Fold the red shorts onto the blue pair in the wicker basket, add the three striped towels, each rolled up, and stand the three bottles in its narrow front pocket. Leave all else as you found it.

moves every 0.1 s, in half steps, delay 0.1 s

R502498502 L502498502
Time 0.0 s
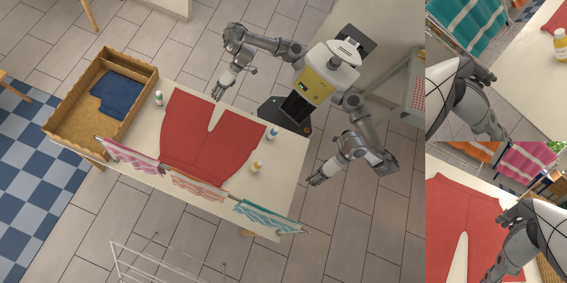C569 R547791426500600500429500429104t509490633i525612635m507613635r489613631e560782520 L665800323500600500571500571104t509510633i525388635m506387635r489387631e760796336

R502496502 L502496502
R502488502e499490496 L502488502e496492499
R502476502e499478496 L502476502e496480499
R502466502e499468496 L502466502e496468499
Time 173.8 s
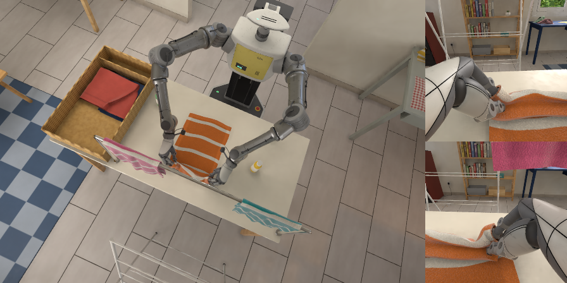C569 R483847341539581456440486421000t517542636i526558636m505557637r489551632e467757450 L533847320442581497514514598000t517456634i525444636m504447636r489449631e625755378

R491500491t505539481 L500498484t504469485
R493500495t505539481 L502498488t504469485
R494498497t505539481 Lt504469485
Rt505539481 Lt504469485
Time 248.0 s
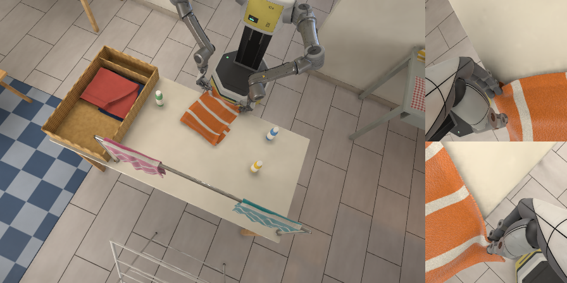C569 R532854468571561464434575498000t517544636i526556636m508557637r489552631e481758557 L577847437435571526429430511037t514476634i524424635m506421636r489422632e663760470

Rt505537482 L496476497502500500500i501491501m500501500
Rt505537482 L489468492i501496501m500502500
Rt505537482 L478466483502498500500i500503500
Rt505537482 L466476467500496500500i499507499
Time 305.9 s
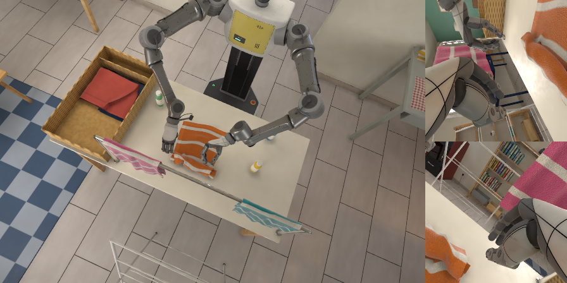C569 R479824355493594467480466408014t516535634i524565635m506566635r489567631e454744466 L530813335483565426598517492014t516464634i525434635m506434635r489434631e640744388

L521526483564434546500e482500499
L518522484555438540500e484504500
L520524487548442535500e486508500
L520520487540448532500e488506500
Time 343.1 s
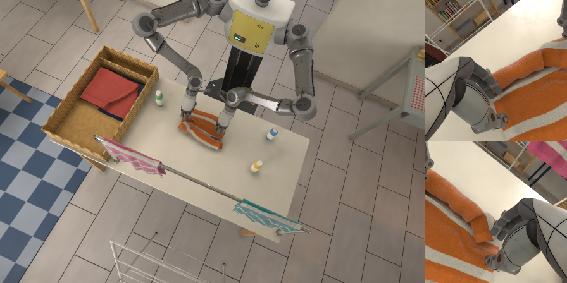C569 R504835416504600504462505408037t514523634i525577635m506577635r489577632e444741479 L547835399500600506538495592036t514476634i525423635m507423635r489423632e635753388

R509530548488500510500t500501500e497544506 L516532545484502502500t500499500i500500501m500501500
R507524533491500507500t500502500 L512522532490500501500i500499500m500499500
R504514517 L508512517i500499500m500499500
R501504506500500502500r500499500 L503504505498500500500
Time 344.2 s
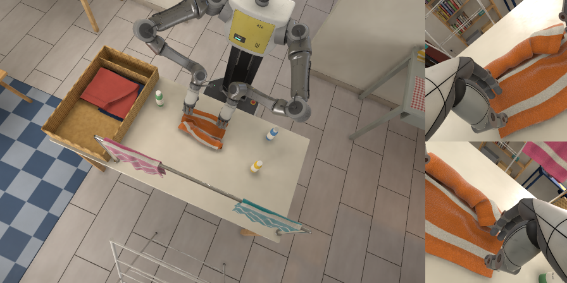C569 R505840423499600497462497408036t514525634i525577635m506577635r489577632e444749480 L549840406499600497539504592035t514475634i525423635m507423635r489423632e632760389

R502506500 L502506500
R502514500 L502514500
R502522502 L502524500
R502526502 L502530500
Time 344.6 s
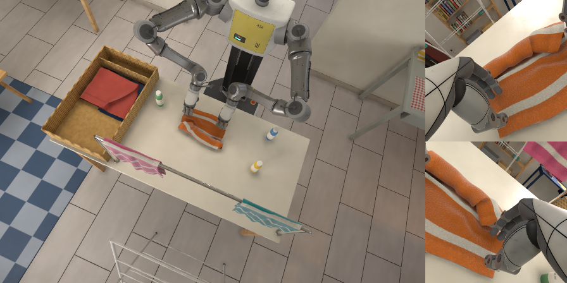C569 R505842423499600497462497408036t514525634i525577635m506577635r489577632e444751480 L549842405499600497539503592035t514475634i525423635m507423635r489423632e632762390

R502530502e505520495 L502530500
R502530502e507520493 L502528500
R502524502e505518497 L502524500
R502516502 L502516500
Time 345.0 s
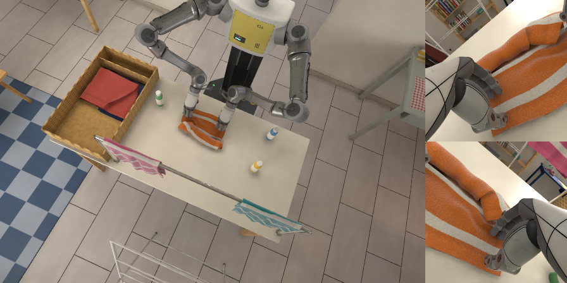C569 R505849423499600497462497408036t514525634i525577635m506577635r489577632e445756479 L549849405499600497539503592035t514475634i525423635m507423635r489423632e632767391

R502508502 L502508502
hold
hold
L502500500
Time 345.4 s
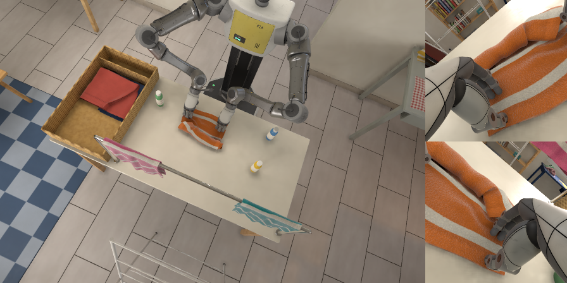C569 R505851423499600497462497408036t514525634i525577635m506577635r489577632e445757479 L549851405499600497539503592035t514475634i525423635m507423635r489423632e632768391

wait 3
L502500500t500501501
hold
hold
L504500501
hold
R502500500 L502502500t500501500
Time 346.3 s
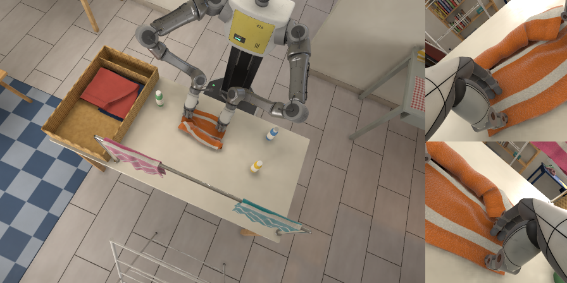C569 R505851423499600497462497408036t514525634i525577635m506577635r489577632e445757479 L549851405499600497539503592035t514475635i525423635m507423635r489423632e632768391

R502502502 L502504500
R502504502 L502506500
L502508500
Lt500501500
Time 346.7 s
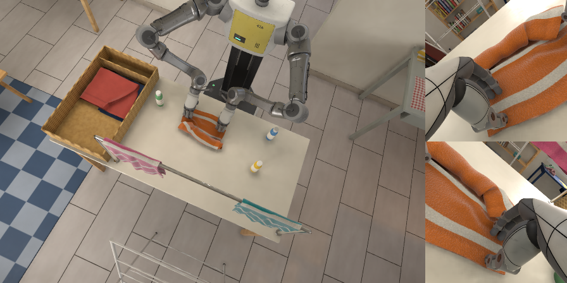C569 R505851423499600497462497408035t514526634i525577635m506577635r489577632e445757479 L549851405499600497539503592036t514475634i525424635m507423635r489423632e632768391

R500504500 L502506500
hold
Ri500499500
R502504500r500498500 Lt500499500r500502500
Rt500507499i499496500m500498500r500495500 Lt501492499i499504500m500502500r500505500
Rt501516497i499492498m500496499 Lt501483496i499508498m500504499
Rt502521494i499489497m500494498r500496500 Lt502477494i499512497m500506498
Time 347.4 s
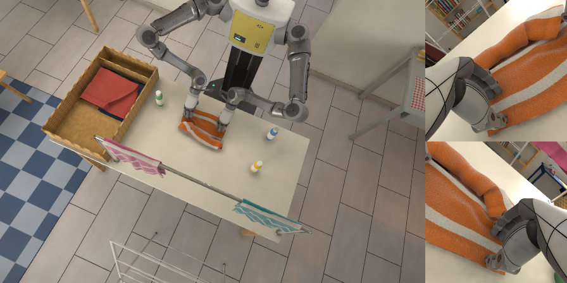C569 R505851423499600497462497408031t515528634i525574635m506576635r489573632e445757479 L549851405499600497539503592032t515473634i524425635m507424635r489426632e632768391

R500504500t502523492i499487496m500492498r500497500 Lt502476492i499513496m500508498r500503500
Rt500514495i499491498r500497500 Lt500486495i499509498r500503500
R502502502t499504499i500496499r500497500 L501502504t499495499i500505499r500504500
Rt498500501i500498500m500499501r500497500 L503504505t498500501i500503500m500502500r500503500
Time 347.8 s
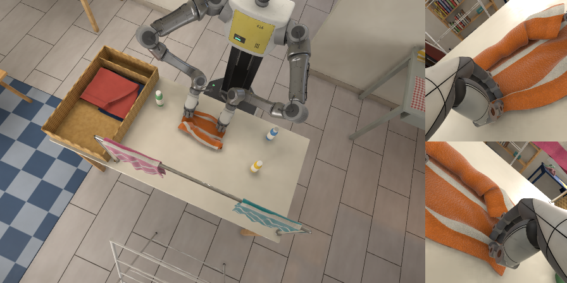C569 R505852423499600497462497408004t518546629i524565633m506568633r489569631e446758479 L549852405499600497539504592004t518453629i524435633m507431633r489430631e632768391

R500504502t498497502i500500501r500497500 Lt498504502i500501501m500501501r500503500
R500504502t498494503i500501501m500501502 L502506502t498506503i500500501r500503500
Rt498493503r500498500 Lt498507503i500499501m500500501
Rt498493502i501502501r500498500 Lt498507503r500502500
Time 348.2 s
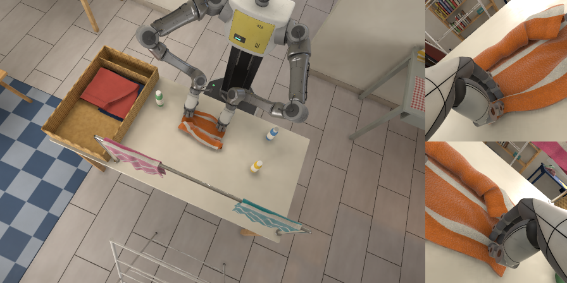C569 R505851423499600497462496408007t518543631i524565634m506567634r489566632e446758479 L549852405498600496538504592006t518456631i524435634m506432634r489434632e632769391

Rr500499500 Lt498507502i501498501r500501500
Rt498493502i501502501r500502500 Lt498508502i501497501m500499501r500498500
Rt499493502i500504501m500503501r500503500 Lt498509503m500500502r500497500
Rt499499501i500501500m500501501r500499500 Lt499504502i500498501m500498501r500501500
Rt500505499i500497499m500499500 L502506502t499499500i500501500m500499500
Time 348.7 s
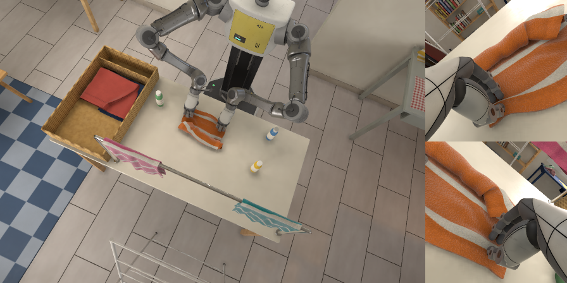C569 R505851423499600497462496408013t517539632i525567635m506568634r489567632e445758479 L549851405498600496538504592010t517460632i525434634m506432635r489433632e632768391

R500504502t500509498i499494499m500498500 Lt500497500i500503500m500501500
Rt501516494i499490497m500496499 L502506502t500492498i499506499m500503500
Rt501519492i499489496m500494498r500499500 Lt501487495i499509497m500504499
Rt502521491i499487495m500493498 Lt501481492i498513495m500507498r500502500
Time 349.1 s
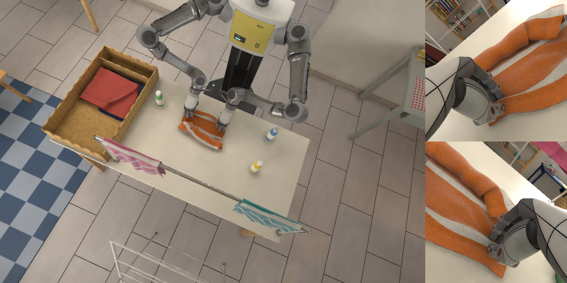C569 R505851423499600497462497408004t518545631i524563634m506565633r489564631e445758479 L549851405499600496539504592004t518455632i524436635m506433634r489436632e632768391

Rt501520491 Lt501482492
Rt502520491r500499500 Lt502480491i498513495m500506498
Rt502521490i498486495m500494498r500498500 L504506503t502479490i499514495m500506498r500501500
Rt502521490i497485495 L504508503t502478490r500501500
Rt502521490 Lt502478490i498515495m499507498
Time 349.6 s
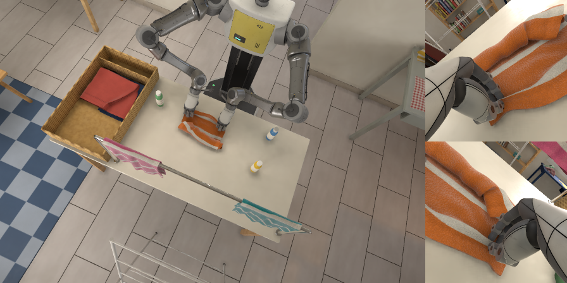C569 R505851423499600497462496408001t518546631i524564634m507563633r489562631e445758479 L549851405498600496539504592000t518453631i525437634m507436634r489438632e632769391

Rt502522490i498484494m499494498r500499500 Lt502478489i498516494r500501500
Rt502522490m499493499 L502508502t502478489r500502500
Rt502522490i498484494r500499500 Lt502477489m500507497
Rt502523489m500493498r500499500 Lt502477489
Rt502523489r500498500 Lt502477489i497516494
Rt502523489i497483494 Lt502477489m500508497
Rt502523489m500493498 Lt502477489
Rt502524489 Lt502477488i497517493r500501500
Rt502524488i498483493 L502508502t502477488
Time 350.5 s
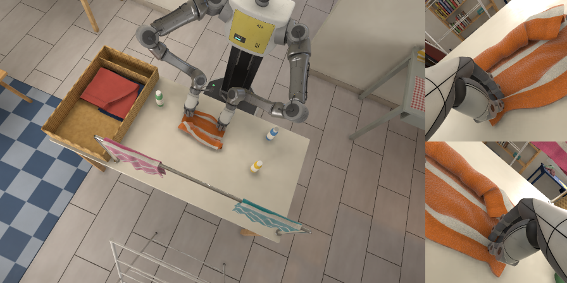C569 R505851423499600497462496408001t518545632i524563635m507562634r489559632e445758479 L549851405498600496539504592000t518452632i524437635m507437634r489441632e632769391

Rt502525488m499492497 Lt502477488
Rt502525488i498482493r500499500 Lt502477488
R500502502t502525488 L502502500502498498500t502477488
R500494500502500500500t502525488 L500494498t502477488
R499484496504500501500t503525488 L499484496504500499500t502477488
R497472492504500499500t503526488 L497470492504500499500t502477488
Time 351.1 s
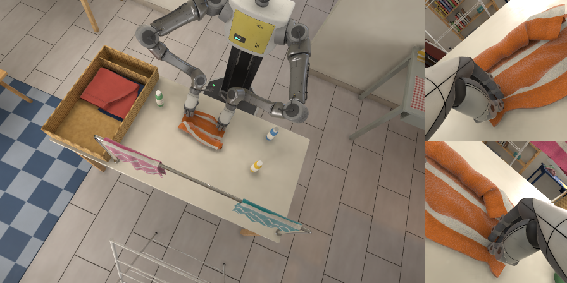C569 R505850422499600498462497407001t518545632i524563635m506562634r489558632e445756479 L549851404499600498538503593000t518452632i524437635m507437634r489441632e633767391

R497464490507500497500t503526488 L496462487507500497500t502477488
R496462485508500497500t503526488m500492497r500499500 L492464485509500495500t502477488e497458492
R493466481508500497500t503526487i498481492 L491466480511500495500t502477488e497454492
R491468477511502495500t503526487m500491496 L492468475511500495500t502477488
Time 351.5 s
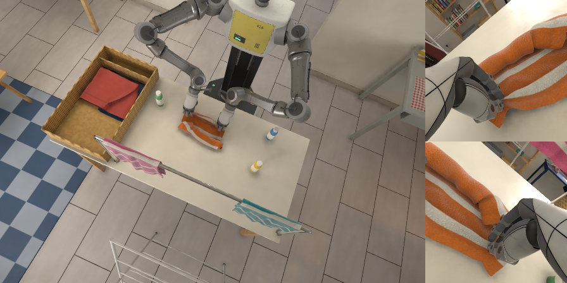C569 R504843419501600503462503408001t518546633i524563635m506562635r489558632e445747478 L548843401502600503538496592000t518452632i524437635m507437634r489441632e633759389

R490470472513500496500t503526487e506454487 L490470472511500495500t502477488
R490472472511500495500t503526487r499499500e510454485 L488472472511500495500t502477488e498480498
R488476472511500495500t503527487 L488476470511500495500t502477488e492470497
R488478470513500496500t503527487 L490480468513500496500t502477488e490462497
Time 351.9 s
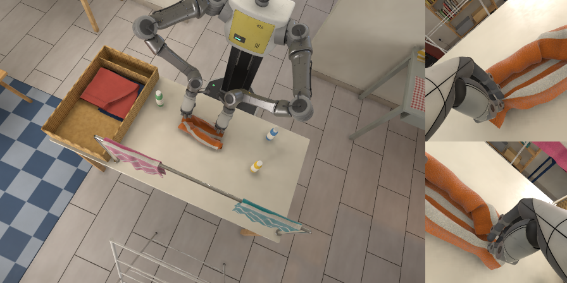C569 R502837414505599512462513408000t518545633i526562635m506562635r489557632e446738476 L545838395506599512538487592000t518452632i524437635m507437634r489441632e632751388

R488480468513500496500t503527487 L488480468513500496500t502477488
R489480466513500496500t503527487 L487480466513500496500t502477488
R487482466513500496500t503527487 L487482464513500494500t502477488
R485484465513500494500t503527487 L487484464513500494500t502477488
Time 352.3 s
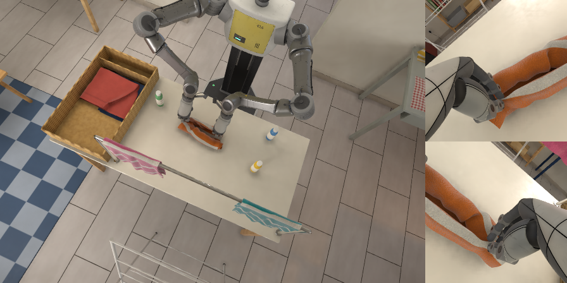C569 R499833406508597522463523410000t518546633i526562635m506562635r488557631e450731472 L542834388509597522537476590000t518452632i524437635m507438634r489441632e630745388

R485488465513500494500t503527486m500491496 L485488465513500496500t502476488
R487490466513500496500t503527486 L485492465513500496500t502476488
R487496464513500496500t503527486 L487496464513498494500t502476488
R487500464515500494500t503527486m499491496e534496462 L487502462513500494500t502476488
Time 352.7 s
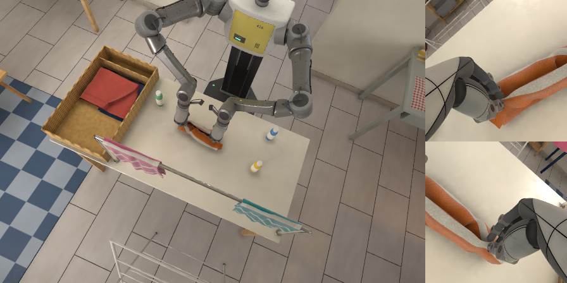C569 R495831399513594532464534413000t518546633i526562635m507562635r488557631e454727467 L539832380514593533535465587000t518452632i524437635m507438634r489441632e626743388

R485506464515500494500t503527486 L485506462515500494500t502476488
R485508464515500494500t503527486 L485510464515500494500t502476488
R487512466515500494500t503527486 L487514464515500494500t502476488i498518493e451518507
R488516470515500496500t503527486 L488516468515500494500t502476488
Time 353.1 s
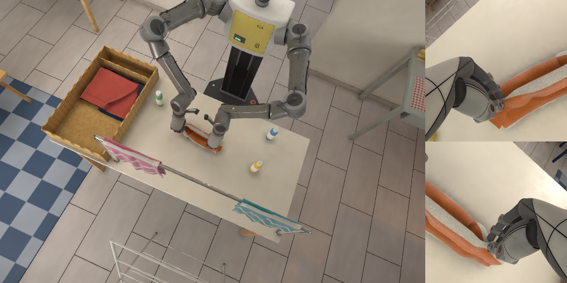C569 R492833391518588543466547418000t518546633i526562635m506561635r488557631e461730460 L536834372518588544533452581000t518452632i524437635m507438634r489441632e617745389

R490520474517500494500t503527486 L488518472515500494500t502476488
R489526476517500494500t503527486 L490526474515500492500t502476488m499508497r500501500
R493532481517500494500t503527486 L493532479515500492500t502476488
R496536487517500494500t503527486 L496536487515500494500t502476488
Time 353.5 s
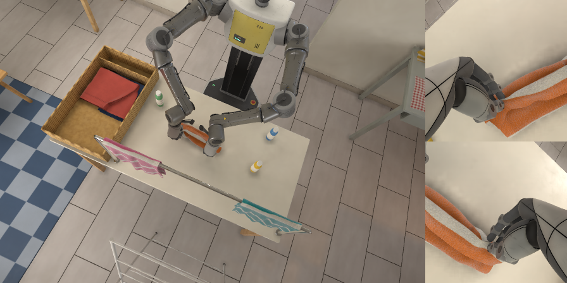C569 R490838385522581555469559426000t518545633i526562635m506561635r488557631e468740453 L533839366523580555530440574000t518453632i526438635m506438634r489442632e606753392

R499532494513500496500t503527486 L499532492511500495500t502475488
R500524500508500497500t503527486 L500526498507500495500t502475488
R500514502t503528486 L502514502505500497500t502475488
Rt503528486 Lt502475488
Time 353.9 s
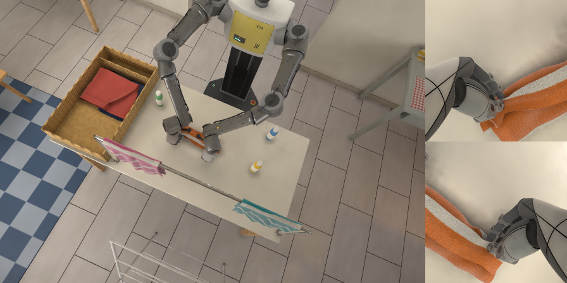C569 R489845384526574562471567432000t518545633i526562635m506561634r488556631e473748449 L532845364526574562528433568000t518452632i526438635m506438634r489442632e598760396

R502498502t503528486 Lt502475488i496518493
Rt503528486 Lt503475488r500501500
Rt503528486 Lt503475488
R502498502500500500500t503528486 Lt503475487m500508497
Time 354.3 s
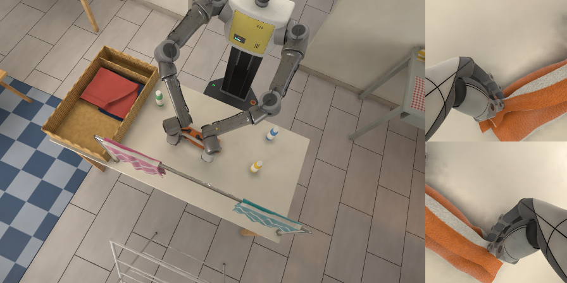C569 R489845384525574562471567431000t518545633i526562635m506561634r488556631e473748449 L533846364526574563528432568000t518452633i525438635m506439634r489443632e598760396

Rt503528486 L502498502t503475487i496519492
R502490502498500502500t503528486 L502490502496500501500t503474487
R502480502496500501500t503528486e500484500 L502480502493500503500t503474487r500501500
R500472500492500503500t503528486 L502472502491500505500t503474487
R500470498489500505500t503528486 L500466500487500506500t503474487
R499472496487500504500t503528486 L499470496485500506500t503474487e515470492
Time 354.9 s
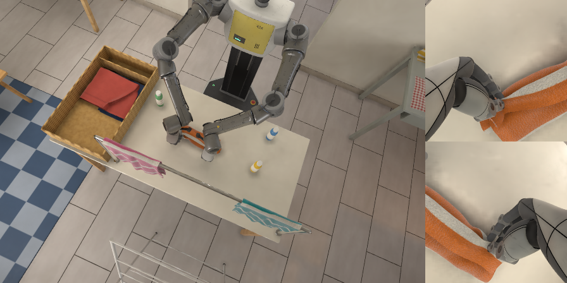C569 R489841383524578558470563428000t518545633i526562635m506561634r488556631e470742451 L532842364524578558529437572000t518452632i523438636m505439635r489444632e604755393

R497476493485500504500t503528486 L497476492485500508500t503475487
R494480487483500506500t503528486i496481492 L494480485485500508500t503475487
R493486481481500507500t503528486 L492486483483500508500t503475487
R493490479481500507500t503528486 L493490481483500508500t503475487
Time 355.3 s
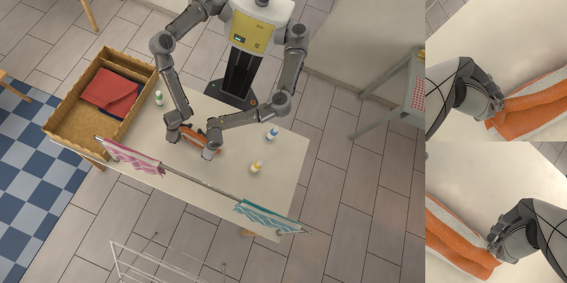C569 R488837380520585549468553421000t518545633i527562635m506561635r488556631e467737453 L531837360520585548533448579000t518452632i523438636m505439635r489444631e607749392

R493496481483500508500t503528486r500499500 L493494481483500508500t503475487
R494506483483500506500t503528487i494482493 L494506483483500508500t503475487
R496516487483500506500t503528487 L496516485485500508500t503475487
R495520491487502506500t503528486m499491496 L497518490487500506500t503475487
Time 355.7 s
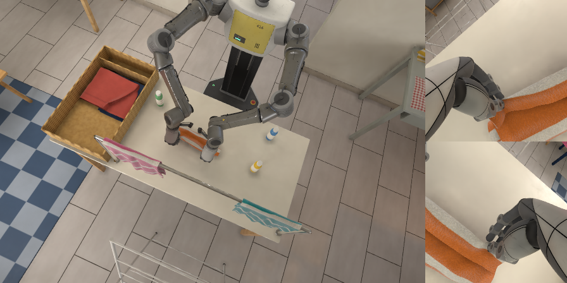C569 R486838375516591537465540415000t518546633i528561636m506561635r488556632e466737454 L529838355515592537535460585000t518452632i523437636m505439635r489444631e609750391

R499516494491502505500t503528486m499490496 L499516496491500505500t503475487
R500508498t503528486i495480491r500499500 L502510500t503475487
R502502502498500500500t503528486 L502502502498498502500t503475487
R501498504498500500500t503528486i494481492 Lt503475487
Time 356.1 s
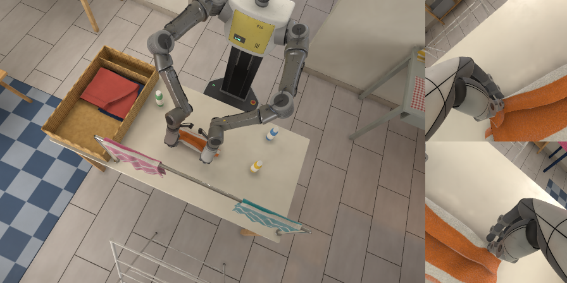C569 R485841373513594532464535414000t518546633i529561636m506560635r488555632e466738454 L528841354513594532536466587000t518452632i523437636m505439635r489444631e610752391

Rt503528486 Lt503475487
Rt503528486 Lt503475487
Rt503527486i495480491 Lt503475487
Rt503526486i496479491 Lt503475487
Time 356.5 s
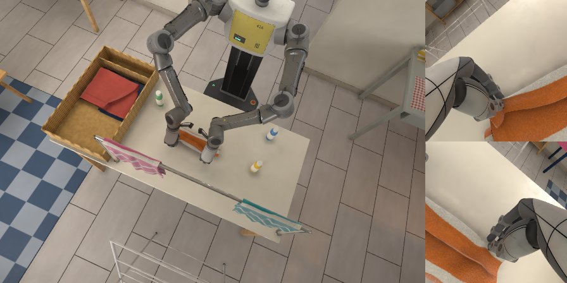C569 R485841373514594532464535413000t518548633i525562636m506559635r488555631e466738454 L528841354512594531536466587000t518452632i523437636m505439635r489444631e610752391

Rt503525487 Lt503475487
Rt503525487 Lt503475487
Rt503525487 Lt503475487
Rt503525487 Lt503475487
R500500500t503525487 L502500498t503475487
R497504493t503525487 L501502494500502498500t503475487
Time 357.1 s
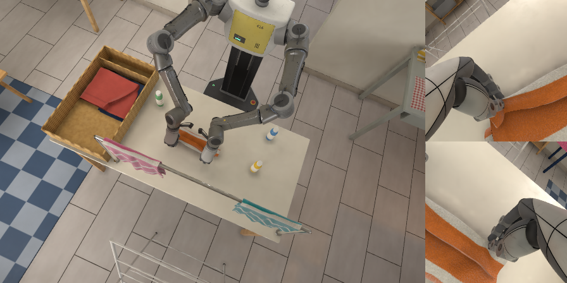C569 R485841373514594532464535413000t519550632i524563636m505558634r488555631e466739454 L528841353512594531536466587000t518452632i523437636m505439635r489444631e610752391

R495508489502498498500t503525487 L497508490503502496500t503475487
R494512485504498499500t503525487 L496512485505500497500t503475487
R496518487504500499500t503525487e529526478 L497518490505500497500t503475487
R499520494504500499500t503525487e525528483 L501520496504500499500t503475487
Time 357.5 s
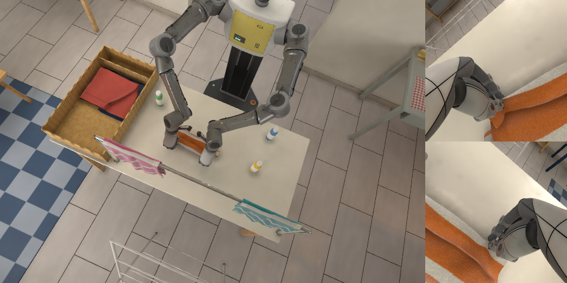C569 R483845370515593535465538414000t519550632i524563636m505558634r488555631e470743451 L527844351515593534536462586000t518452632i523437636m505439635r489444631e605755393

R502518500504500499500t503525487e520528487 L502520502504500499500t503475487
R503514507504500499500t503525487e516526488 L501516504504500499500t503475487
R502510502t502522489i498480492e513524492 L502510502t502477488i499519492r500499500
R499504496t500511495i499486495m501497499r500503500 L499500496t501488495i500512496m501505498r500497500
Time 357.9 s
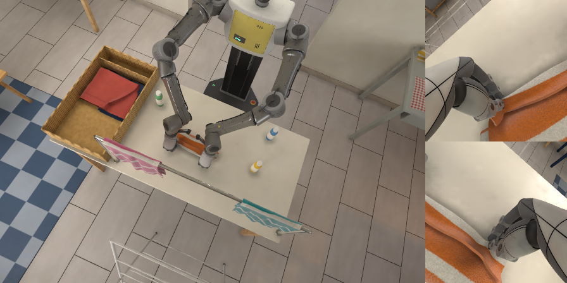C569 R483848370516591537466541415000t519550632i524563636m505558634r488555631e472746450 L527848350516591538535459584000t518452632i524437636m505439635r489444631e602759394

R497498492t499496500i500496498m501502500r500507500 L497498493t499504501i500503499m501500500r500493500
R497494492t498487502i499502499m501506501r501508499 L497496492t498511502i499498500m501497501r500492500
R497496493t498490502i499500499m500504501r500505500 L499496492t498511502i499500499m500498500r500495500
R497496493t498489502i500505500m500506501r500506500 L499496494t498513501i500495499m500495500r500495500
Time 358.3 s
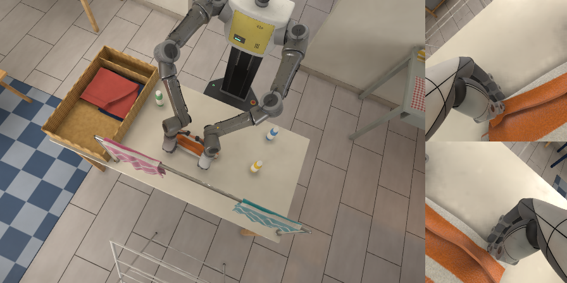C569 R482848367516591537465541415007t517540634i524562635m507563635r489562631e473748449 L526848348516591537535459584008t517461634i525437635m507437635r489436631e599760396

R499496494t499496500i500503500m500503500r500504501 L499496494t499504500i500498500m500498500r500499500
R499496494t499495500i500506500m500505500r500506500 L499496494t499503500i500495500m500496500r500496500
R497492492t500499500i500502500m500502500r500502500 L497492493
R497484490498500502500t499496500i500504500m500504500r500504500 L497484492498500502500t499504500i500495500m500494500r500494500
